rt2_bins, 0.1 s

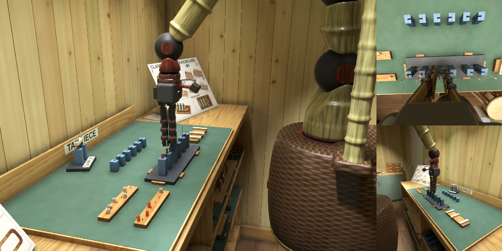R 480 174 104, 0 0 -100, 17 -99 0, 15. Camera 15 1031 444, 41 -87 -29, -90 -43 0

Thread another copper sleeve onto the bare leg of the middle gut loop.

0 128 129 136 128 128 128 225
